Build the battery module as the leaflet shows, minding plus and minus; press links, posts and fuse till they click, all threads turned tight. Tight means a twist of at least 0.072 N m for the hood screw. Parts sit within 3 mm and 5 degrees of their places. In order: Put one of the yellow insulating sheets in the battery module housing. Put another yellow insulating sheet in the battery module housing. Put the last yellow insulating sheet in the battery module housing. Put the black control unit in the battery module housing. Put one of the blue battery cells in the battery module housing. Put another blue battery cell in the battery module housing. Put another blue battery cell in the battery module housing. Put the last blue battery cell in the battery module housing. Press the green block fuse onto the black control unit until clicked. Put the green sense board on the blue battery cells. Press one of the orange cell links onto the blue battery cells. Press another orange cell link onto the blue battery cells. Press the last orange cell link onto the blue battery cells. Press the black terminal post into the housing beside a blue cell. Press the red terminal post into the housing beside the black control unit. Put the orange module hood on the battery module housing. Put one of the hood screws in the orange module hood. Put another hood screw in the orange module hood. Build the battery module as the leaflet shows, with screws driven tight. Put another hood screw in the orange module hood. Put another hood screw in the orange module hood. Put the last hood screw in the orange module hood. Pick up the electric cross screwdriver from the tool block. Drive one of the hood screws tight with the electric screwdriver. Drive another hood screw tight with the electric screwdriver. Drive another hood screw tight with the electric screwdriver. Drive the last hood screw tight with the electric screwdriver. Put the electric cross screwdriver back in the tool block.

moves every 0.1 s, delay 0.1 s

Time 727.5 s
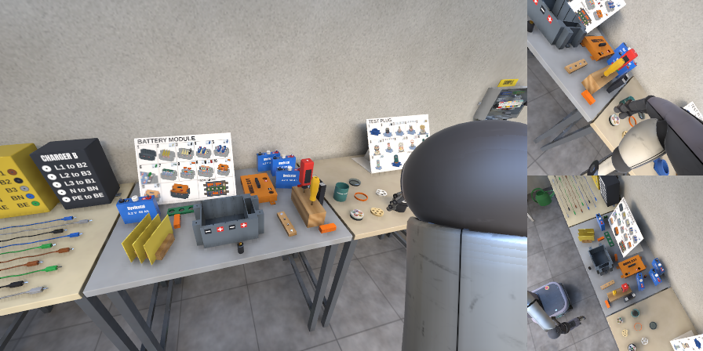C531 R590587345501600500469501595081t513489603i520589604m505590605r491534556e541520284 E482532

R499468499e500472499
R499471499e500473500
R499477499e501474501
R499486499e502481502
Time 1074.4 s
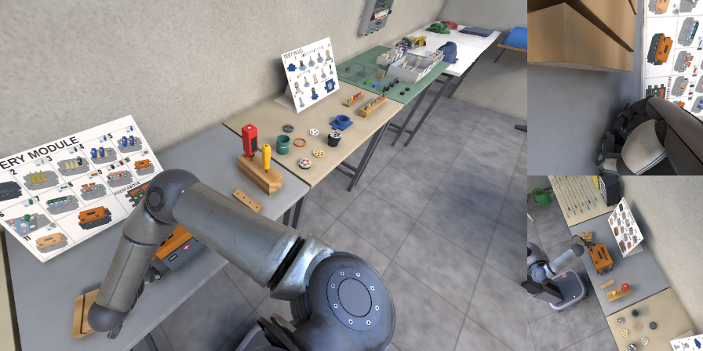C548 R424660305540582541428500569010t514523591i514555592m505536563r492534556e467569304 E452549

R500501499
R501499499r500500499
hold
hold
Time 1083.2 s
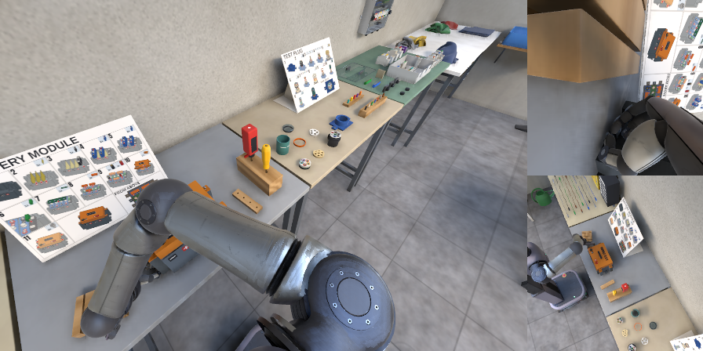C548 R424659305546577544431499573000t514529592i515546593m506537562r492534556e464571300 E452549

Rm500500497
Rt501506497i501495497r500500497
Ri501495498m500500497
hold
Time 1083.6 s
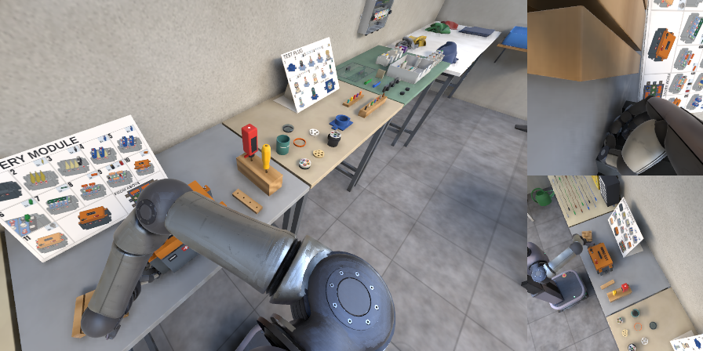C548 R424659305546577544431499573000t514529591i516546592m506537559r492534554e464571300 E452549

Rm500500497r500500498
hold
hold
Rm500500498r500500498
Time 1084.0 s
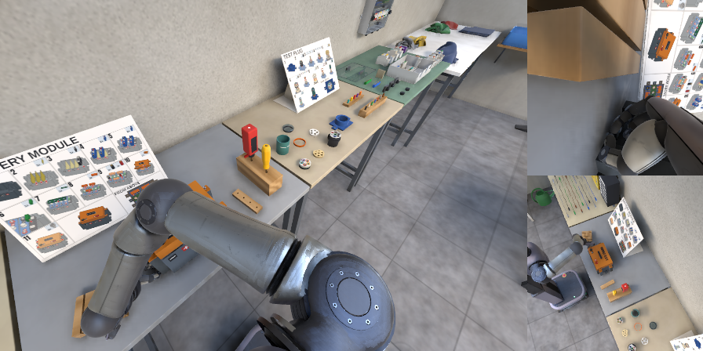C548 R424659305546577544431499573000t514529591i516546592m506537556r492534551e464571300 E452549

R500500498
R499500497
R497499496r500501498
R495499495
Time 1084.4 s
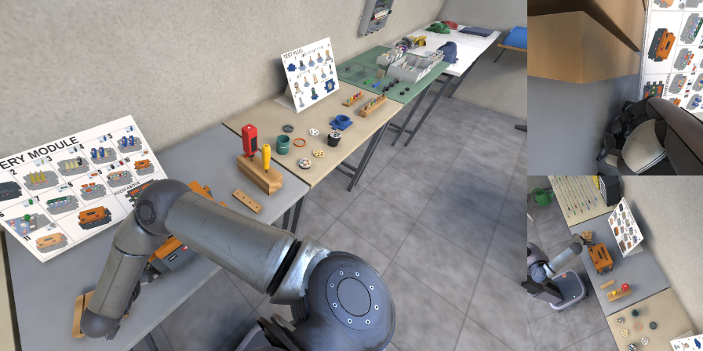C548 R424659305546577544431499573000t514529591i516546592m506537555r492534550e464571300 E452549

R494499494
R494499493t501504498i500496498
R493499491m500500501r500500501
R493499490m500500502r500500502
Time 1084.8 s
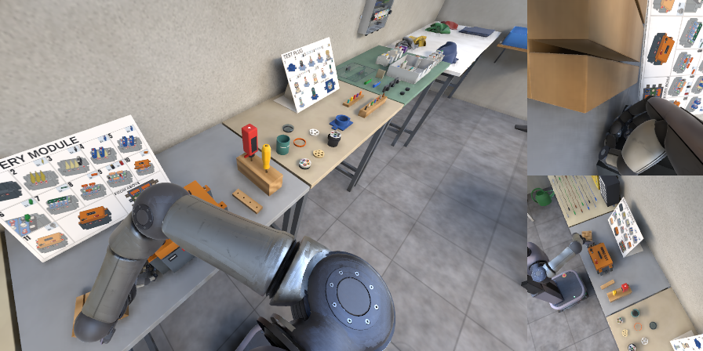C548 R422659303546577544431500573000t514529591i516546592m506537555r492535548e463572298 E452549

R493499490i501497499
R494499491
R495499491
Ri500497498m500500501
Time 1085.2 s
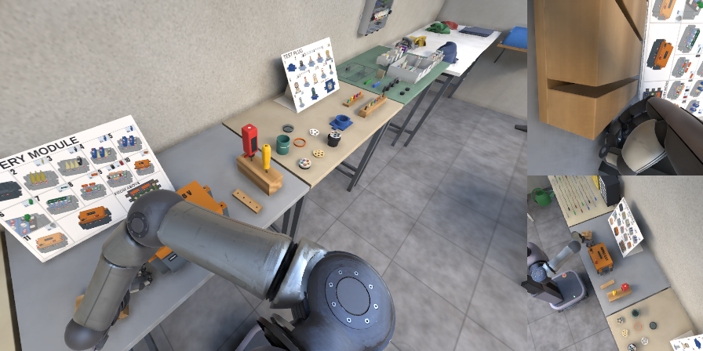C548 R420659300546577544431500573000t515532590i516544592m506537556r492535550e462573295 E452549

Rt500501500i500498499r500499501
Rt500501500i500498499
Rt500502499
Rt500503499i500497499m500500499r500501499
Rm500500498
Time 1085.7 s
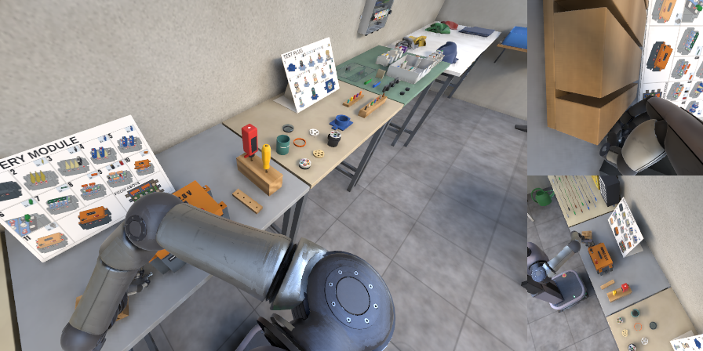C548 R419659299546577544431500573000t515533589i516542591m506537557r492535551e461573294 E452549

R501496500499502502500r500501498
R502491501496504506500t500501500i500498499r500500499
R504490503492508510500t500499500i500501499m500500501r500499500
R507493504489511515500t500496501i499506500m500500502r500499503
R507496504488513516500t500492502i499512501m499500506r500499505
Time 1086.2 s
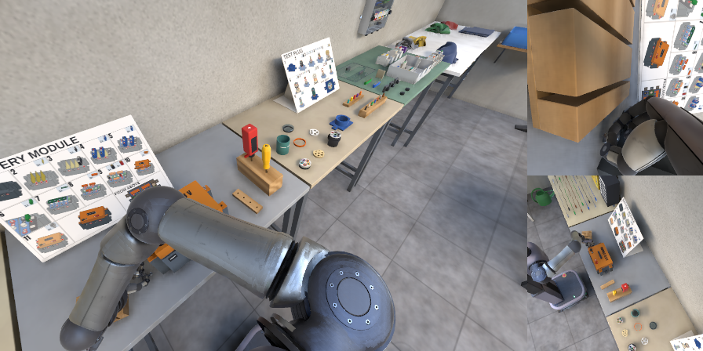C548 R420657299544581540434499575000t515533590i516542591m506537555r492535549e463570297 E452549

R506498504489512514500t500492501i499511501
R504499503492509510500r500499504
R502500501495505505500i499503500m500500502
Rr500500501
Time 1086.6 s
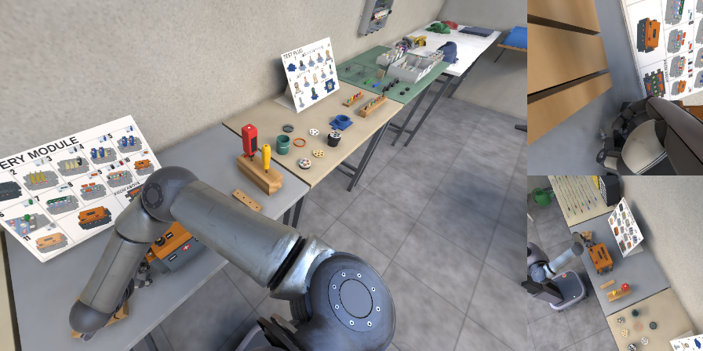C548 R421657300534591525444499583007t515526591i515553592m505537561r492534554e467567304 E452549

hold
hold
hold
hold
R501500500
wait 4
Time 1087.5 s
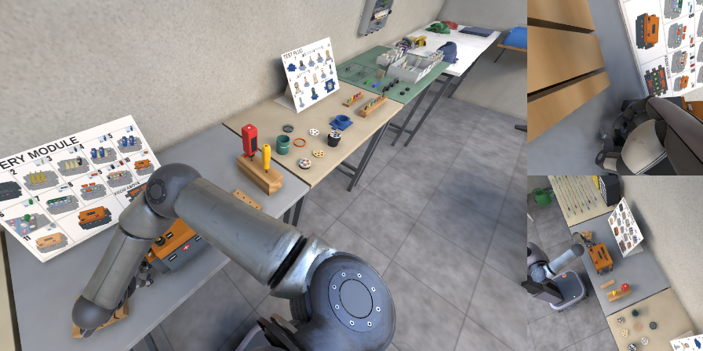C548 R422657300533592521447500585009t515524591i514555592m505536562r492534555e467567305 E452549

R501501500501501500500
R502503500501503499500e499508500
R502504500501504498500
R501505500
R500505501
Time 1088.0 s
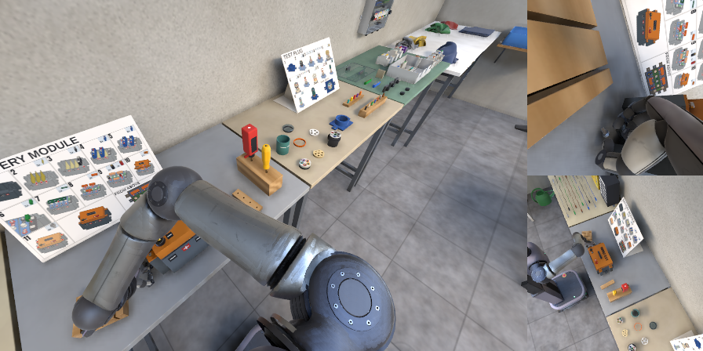C548 R422658300534592521449500586009t515524591i514555592m505536562r492534555e467569305 E452549

R500504500
R500503500
R500502499
R501502499
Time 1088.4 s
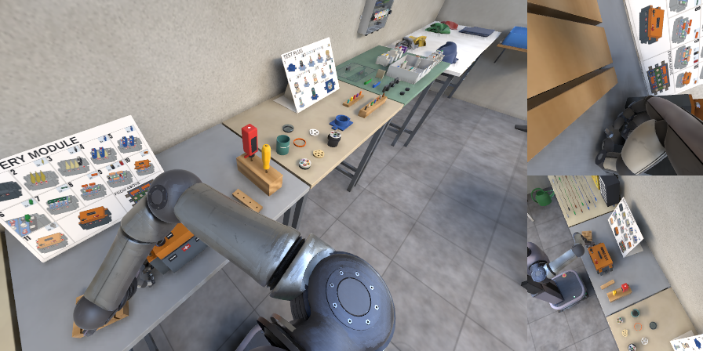C548 R422660301535591520450500587009t515524591i514555592m505536562r492534555e467570305 E452549

R500502499
hold
R500499499
Ri500501500
Rt500499500
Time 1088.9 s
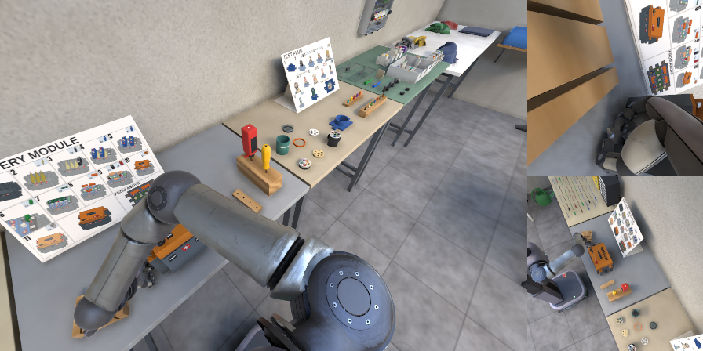C548 R422660301535591521450500587009t515524591i514555592m505536562r492534555e466571304 E452549

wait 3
R500500500
Rt500504500i500496500
Rt500505500i500495500
hold
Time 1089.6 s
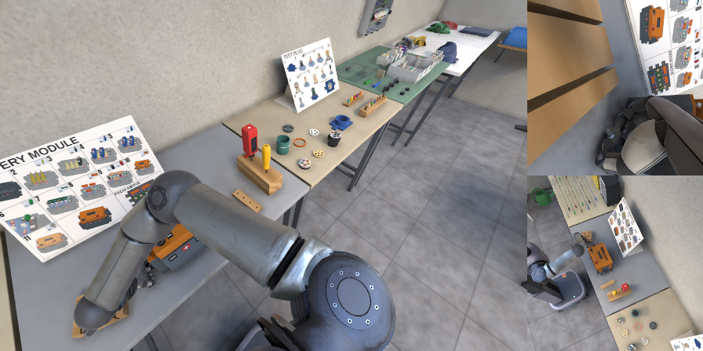C548 R422660301535591520450500587010t514524591i514555591m505536562r492534555e467571304 E452549

R501500499i501495500
Ri501495500
Rt500501500i501495500
Rt500502500i500495500
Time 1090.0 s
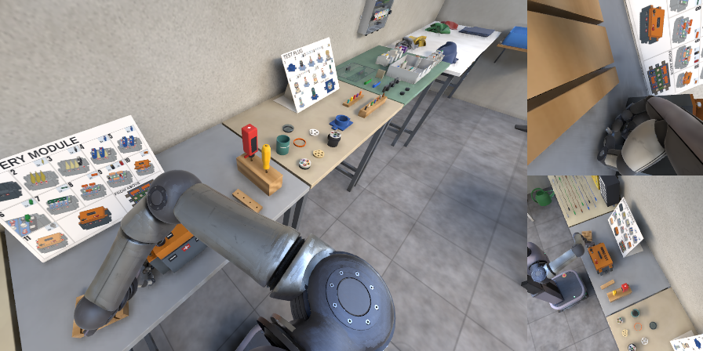C548 R422660301535591520450500587002t515528591i515549591m505536562r492534555e467571304 E452549

Rt500503500i500496500
Rt500501499i500499499
Rt501503498i501498498m500500498r500500498
Rm500500497
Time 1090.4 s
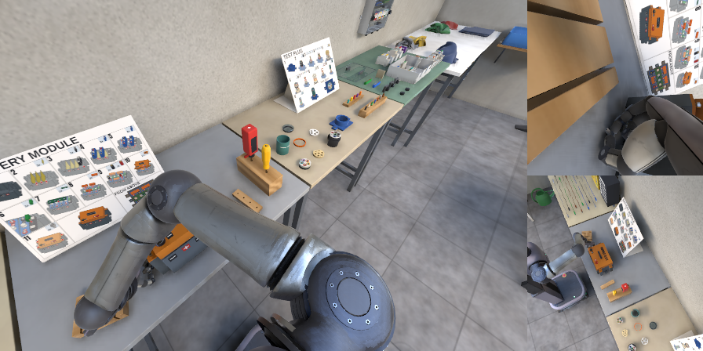C548 R422660301535591520450500587000t514529591i516547591m505536562r492534555e467570304 E452549

Ri501497499r500500497
Rt500502500i500498500m500500497
Rr500500498
Rr500501498
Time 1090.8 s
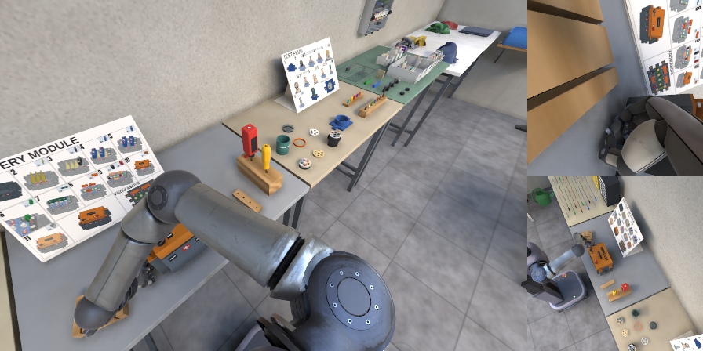C548 R422660301535591520450500587000t514529590i516546591m505537558r492534552e467571304 E452549

hold
Rt501502499i500497499
Rt501503499m500500499
R500498500t501504498i500496498m500501498r500500499
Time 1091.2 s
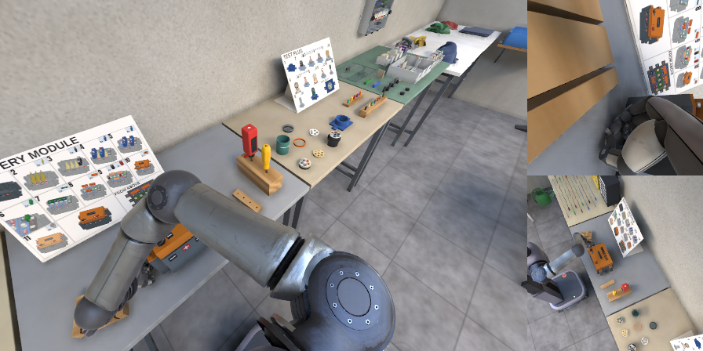C548 R422660301535591520450500587000t514529590i516546591m505536557r492535550e467571304 E452549

R500496499i501496498
R499494499t501503499i501497499r500501498
R498492497t501502499r500500499
R497491496i500498499m500500501r500500501
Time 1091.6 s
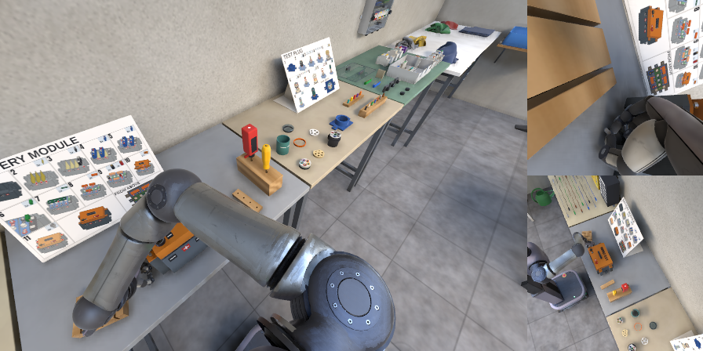C548 R422659301535591520450500586000t515530590i516546592m505537556r492535549e467570304 E452549

R497492495
R498494497
hold
hold
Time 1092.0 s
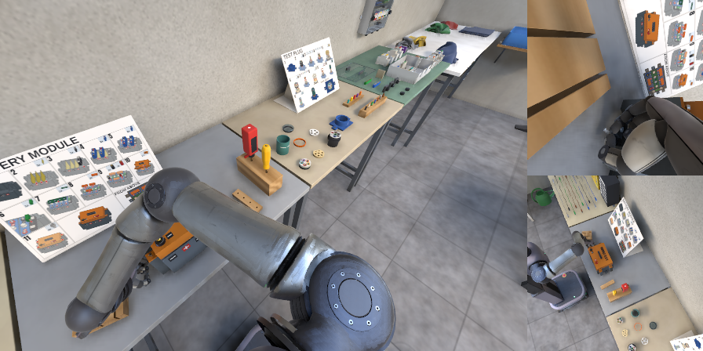C548 R421657300535591520450500587000t515529590i516546592m505537556r492535550e467568304 E452549

hold
R500487499
R500474499
R500457499e509472507
R501449499e512468508
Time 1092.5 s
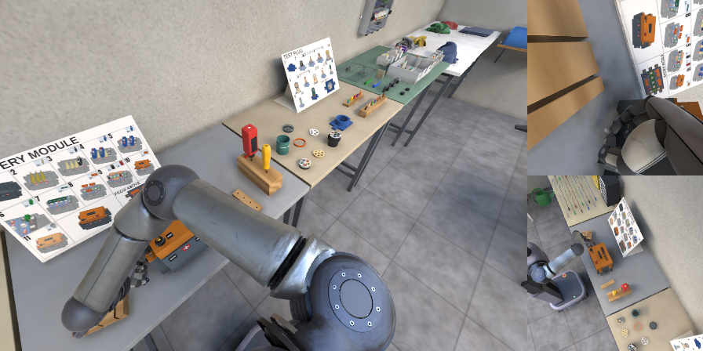C548 R421655299535591520450500586000t515529590i516546592m505537556r492535550e467566304 E452549

R501452499e512471507
R501462499
R500478499
R500489499t500502500i501497498
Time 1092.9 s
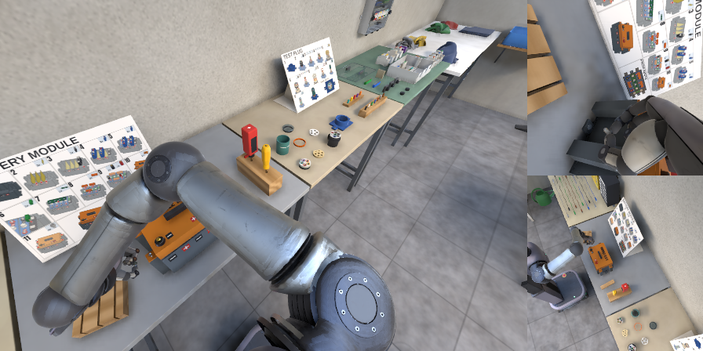C548 R421638299535592520450500587000t515529590i516546592m505537556r492535550e471556306 E452549

hold
hold
hold
B501501500
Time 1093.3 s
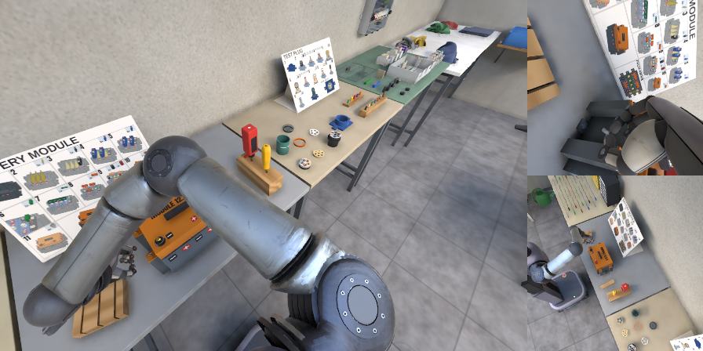C548 R421635299535591520450500587000t515529591i516546591m505537556r492535550e471555306 E452549

B506507500
B517517500
B528528500
R494502499 B535536500
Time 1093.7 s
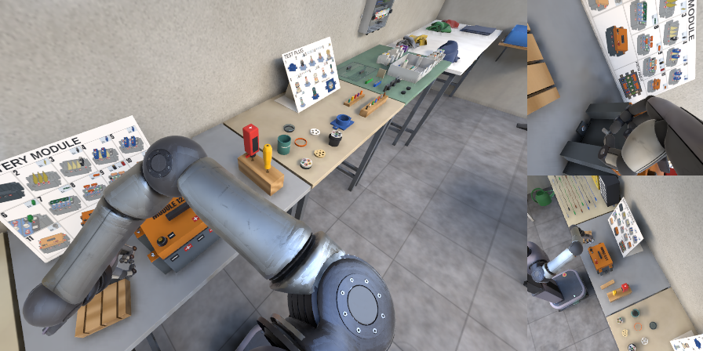C548 R420635299534592520450499587000t515529591i516546591m505537556r492535550e469555306 E452549

B536538500
B533534500
B525525500
B513513500
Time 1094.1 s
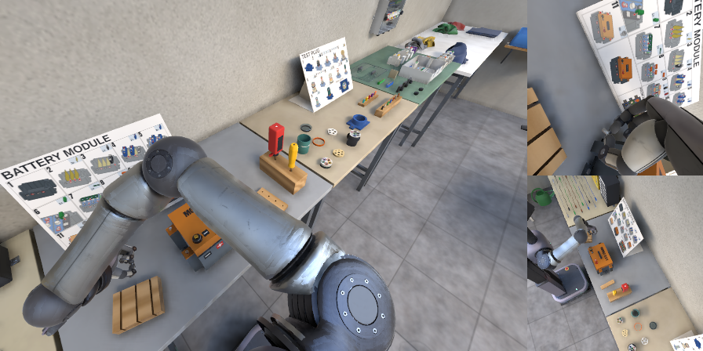C548 R422636299535591520450500587000t515529591i516546591m505537556r492535550e473555307 E452549

hold
hold
hold
hold
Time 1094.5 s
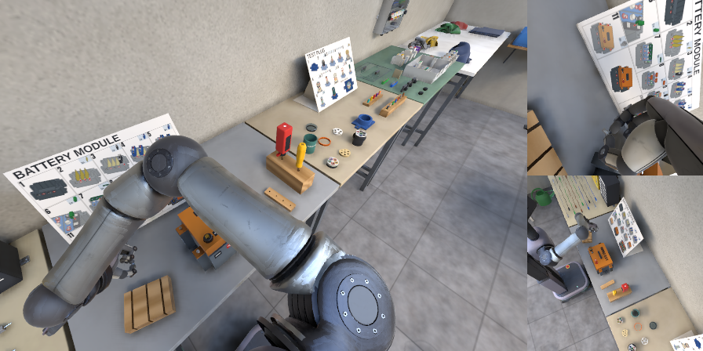C548 R421635299535591520450500587000t515529591i516546591m505537556r492535550e471554306 E452549

hold
hold
hold
hold
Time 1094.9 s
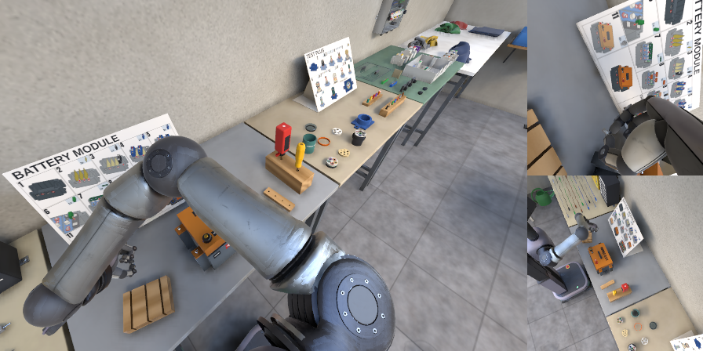C548 R421635299535591520450500587000t515529591i516546591m505537556r492535550e472555306 E452549

R502484501500499500500
R504468505499497500500
R512454518498491502500e534468522
R522451533496484503500e554465535
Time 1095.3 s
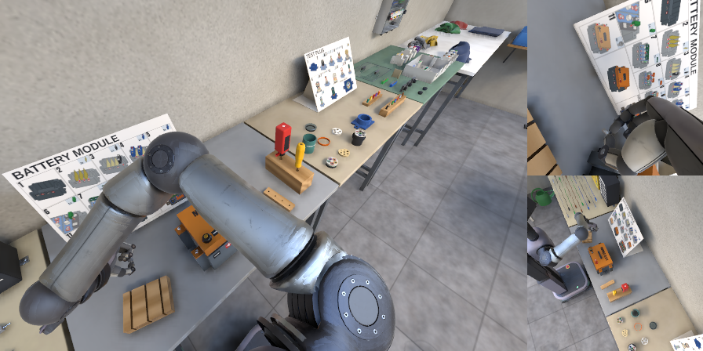C548 R421631300535592521449500586000t515529591i516546591m505537556r492535550e473552307 E452549

R533464549495476503500e574473547
R540480560495470504500e589485550
R544495564495467504500e599501547
R545501565496466504500t499503498e604512538
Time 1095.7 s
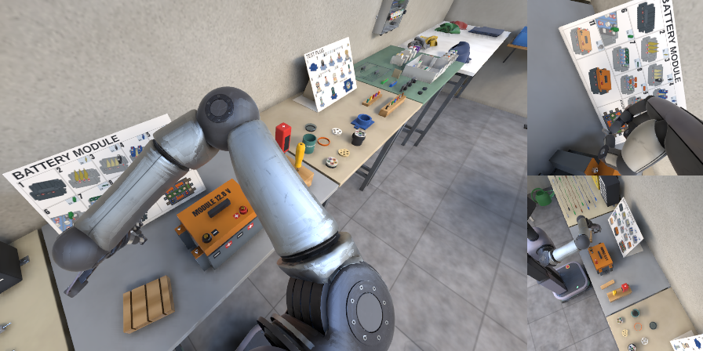C548 R430619315526594523430502571000t515529591i516546591m505537556r492535550e494542321 E452549

R545504565497466503500i500496498e605523527
R544505565499465503500t500504498m500500499r500500499
R542505563500466503500
R540505560501468502500m500500498r500500498
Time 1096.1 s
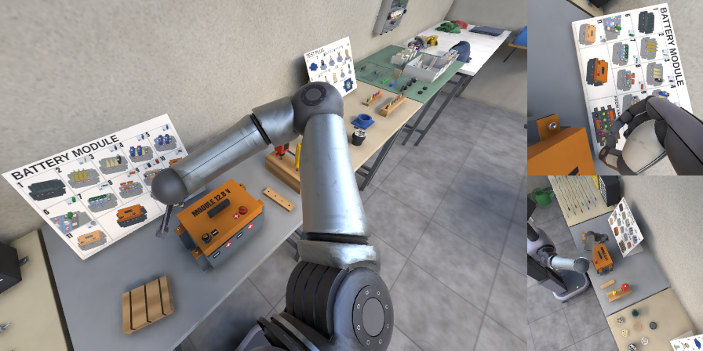C548 R444620337513595527408501538000t514529590i516546591m505537556r492535550e529548331 E452549

R537504556502470502500i501496498
R533504553504473502500e538519493
R531505550504474502500
R531510550505474502500
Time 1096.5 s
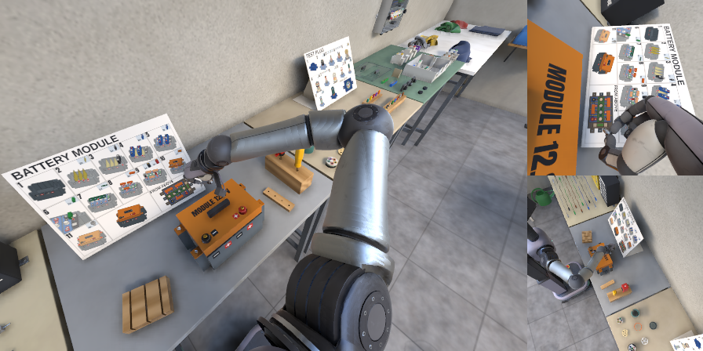C548 R457622357500595530400499504000t514529591i516545591m505537555r492535548e549556329 E452549

R532517551506474501500
R532528550507474501500
R530541548507475501500
R525554541506478501500
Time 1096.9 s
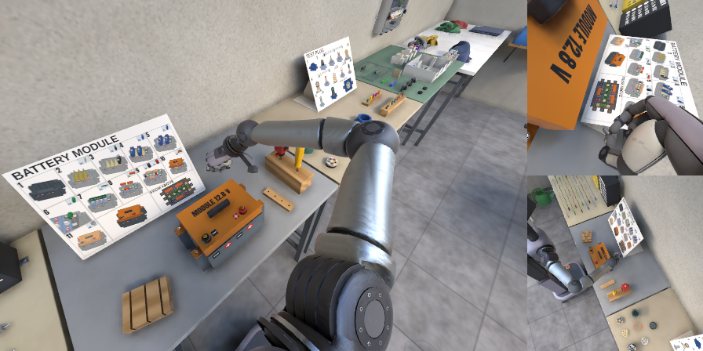C548 R468627374490594534403498475000t514529591i516545591m505537554r492535548e554564329 E452549

R519564531505483501500
R512564520504489501500
R506557510
R503540503
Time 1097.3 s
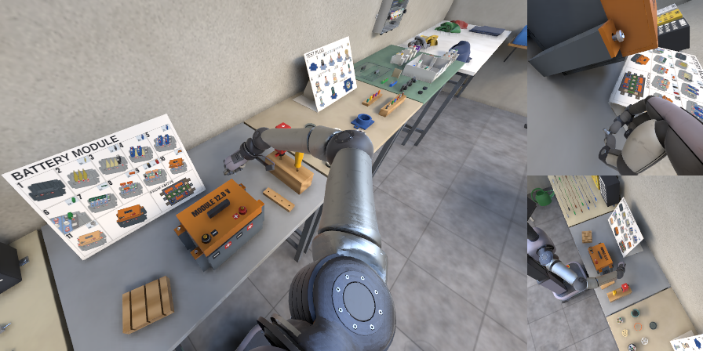C548 R475647386482592535411499455000t514529591i516545591m505537554r492535548e546573333 E452549

R501522499501499500500
Rt501503499i500498499m500500501r500500501
hold
Rm500500502r500500502
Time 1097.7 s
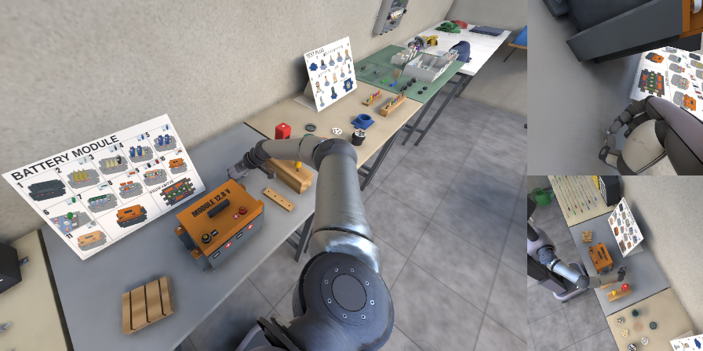C548 R476657387480591536412500453000t514529591i516545591m505537554r492535548e541578334 E452549

hold
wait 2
R499498499
hold
hold
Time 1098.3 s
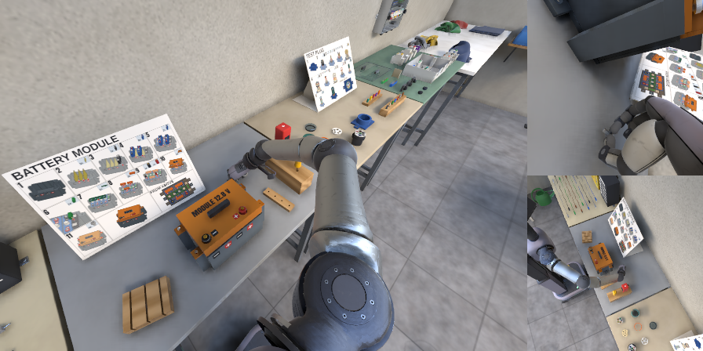C548 R476658387480591536412500452000t514529591i516545591m505537556r492535550e541578334 E452549

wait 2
R500500499
R500501499
R500503499
R500503499
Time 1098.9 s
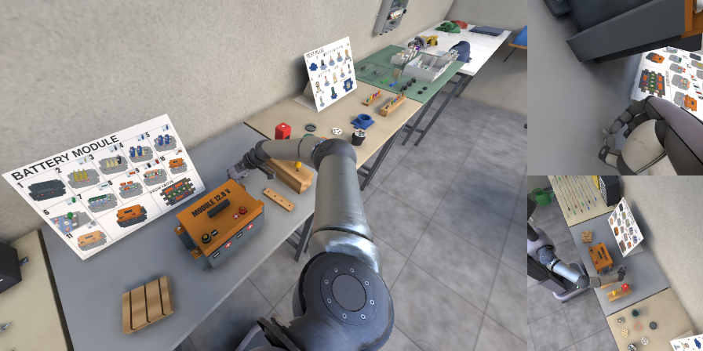C548 R476658387480591536412500452000t514529591i516545591m505537556r492535550e541578334 E452549

R500503499
R500502499
R500502499
R500502499
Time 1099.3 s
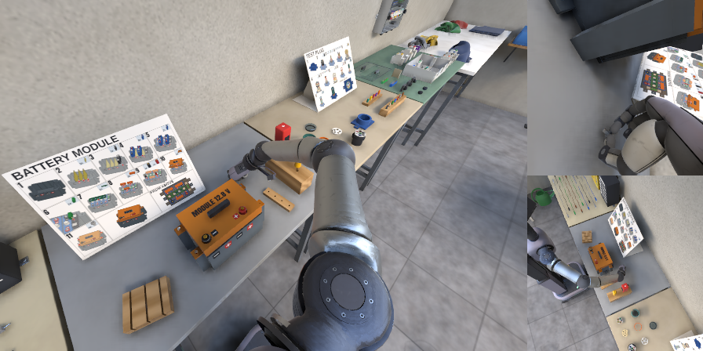C548 R476659387480591536412500452000t514529591i516545591m505537556r492535550e541579334 E452549

R500502499
R499501499
hold
hold
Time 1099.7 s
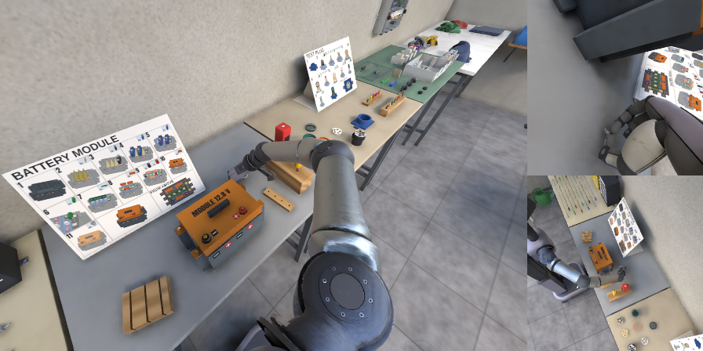C548 R476660387480591536412500452000t514529591i516545591m505537556r492535550e540579334 E452549

R500500499
hold
R500500499t500501499i500499499
Rt500500501i500500501
